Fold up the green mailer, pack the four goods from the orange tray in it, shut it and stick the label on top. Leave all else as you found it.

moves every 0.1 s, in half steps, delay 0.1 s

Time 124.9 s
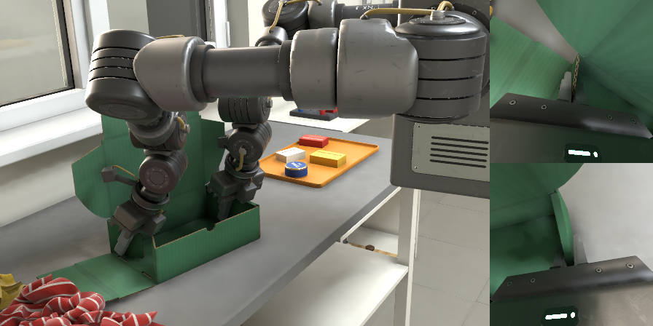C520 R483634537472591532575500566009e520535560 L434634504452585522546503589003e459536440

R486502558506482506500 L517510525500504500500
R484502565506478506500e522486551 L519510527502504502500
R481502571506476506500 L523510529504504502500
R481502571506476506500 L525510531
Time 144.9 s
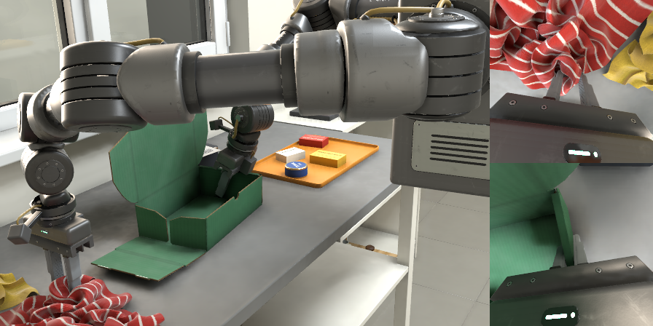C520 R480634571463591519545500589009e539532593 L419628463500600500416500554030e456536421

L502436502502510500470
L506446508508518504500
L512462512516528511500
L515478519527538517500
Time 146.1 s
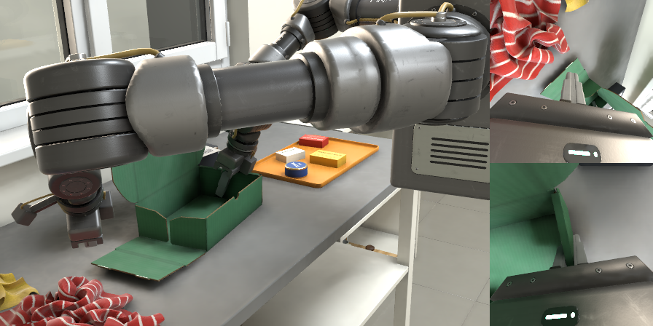C520 R480634571463591519545500589009e539533593 L430613473488581558483441579000e461534381

L529498523541548522500
L531498521539546521500
L529496519537544521500
L518498511523528515500
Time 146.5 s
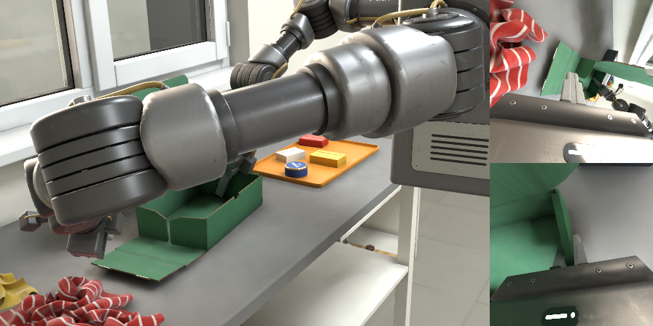C520 R480634571463591519545500589009e539532593 L437611477500560580518421559000e466541372

hold
L500502504502502500500
hold
L500502502
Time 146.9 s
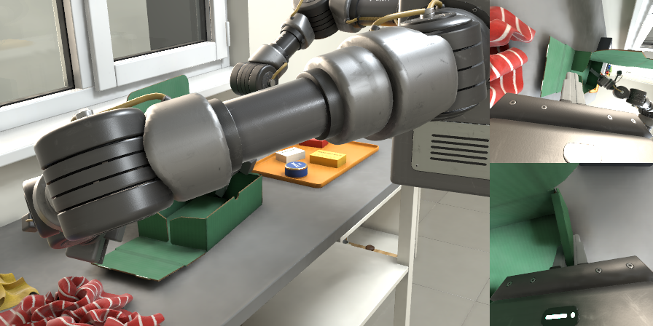C520 R480634571463591519545500589009e539532593 L438611478504554584526418551000e466544371

R498514504504500510500
R498514504500500512500
R500514506493500514500
R500514506487500518500
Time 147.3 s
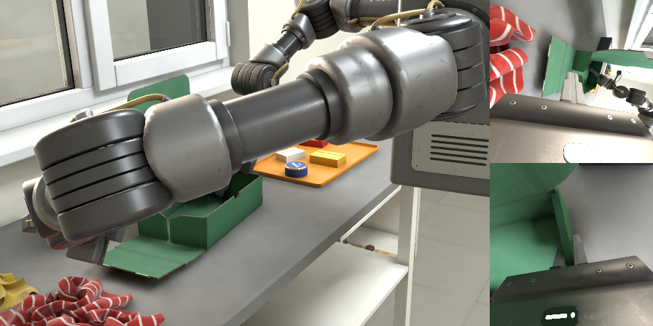C520 R480634571462591517546502589009e540532594 L438611478505554584526418551000e466544371

R500514506483500519500
R498514504483500519500
R498514504483500519500 L498502506
R498516504483500519500 L494502510500502500500
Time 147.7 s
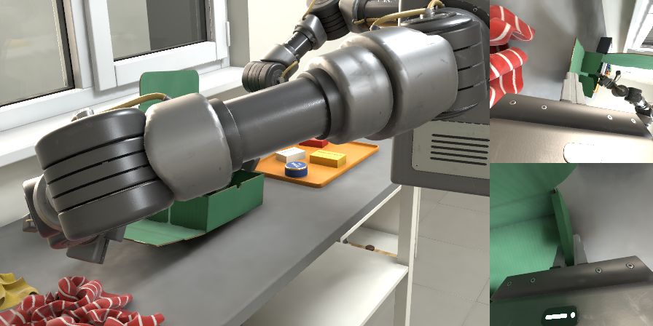C520 R480634572455589504545518587009e548534601 L438611478505554584526418551000e466544371

R498516504483502519500 L497502520
R498516504483502519500 L507500530
R498516502485502519500 L522500549
R498516502489502516500 L535498571
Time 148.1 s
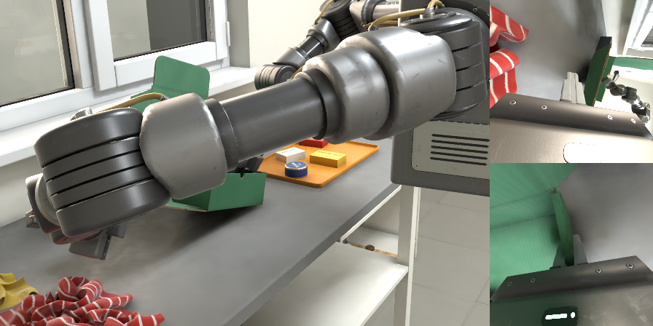C520 R480634572448585491543535583009e557538608 L439611482505554584527418551000e465545374

L543498586e478508557
R496514500502502510500e506514502 L545498590e478506563
R496516498510502504500 L535500573
R494516496522500499500 L524502547
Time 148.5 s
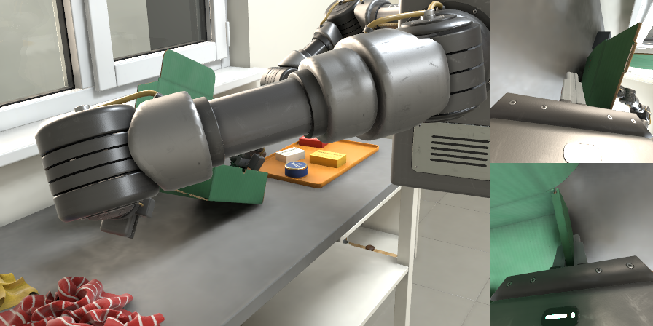C520 R481634573446583488543540581009e561540610 L447610499505553584526418550000e461547384

R492516494526500497500 L519510537
R492516494524500499500 L515508537
R492516494518498501500 L518512541498500502520
R492516496514498503500 L517520537
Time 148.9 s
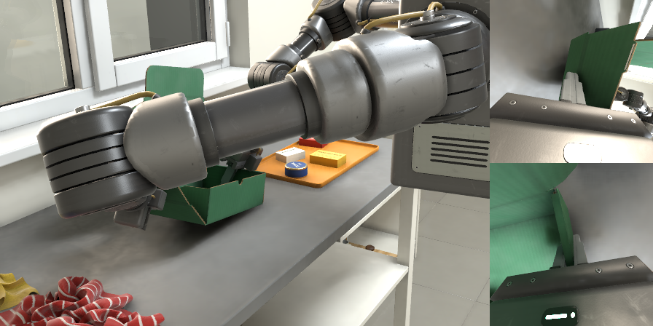C520 R480634572454589503546521586010e552536605 L452610506506553584526418550000e460548390

R494516496514498505500 L509528522500500502540
R494516496516498503500 L500534506500500500540
R494516496522498499500 L492530494500498500540
R494516496526498497500 L490522490500498500530
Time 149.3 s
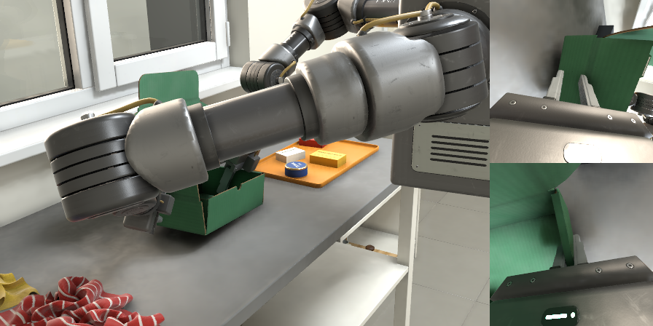C520 R480634572458590510546511588010e546534600 L453616509506554584527418551037e460551394

R496514498524500499500 L498514502
R496514500516500503500 L511510524
L518506541496500502500
L518502541492500506500
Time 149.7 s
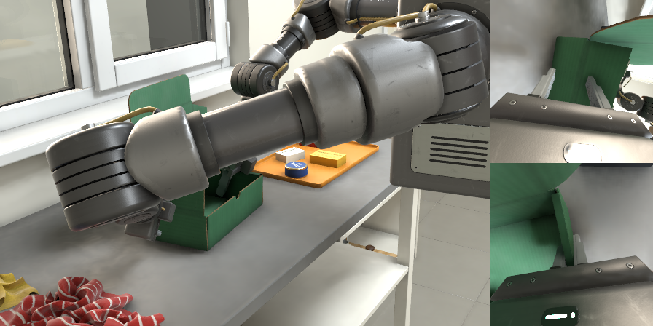C520 R480634571463591519545500589009e540533594 L454618511505554584526418551059e460554395

L517502535486502507506e488476548
L517506531478502509500
L511508522469500515500
L507510516465500517500
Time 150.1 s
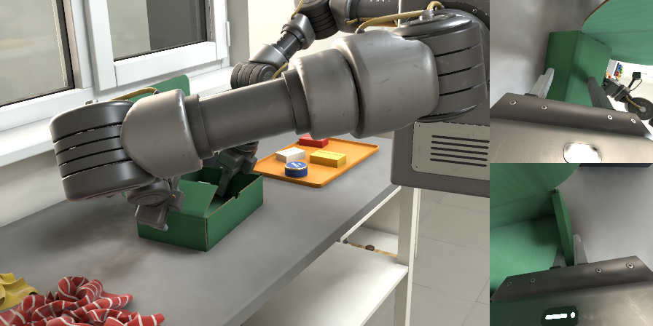C520 R480634572463591519545499589009e540533594 L457619517502564577531426560065e458550404

L506510512465500519490
L504512508463500519500
L500516502463500519500
L498516500463500519500
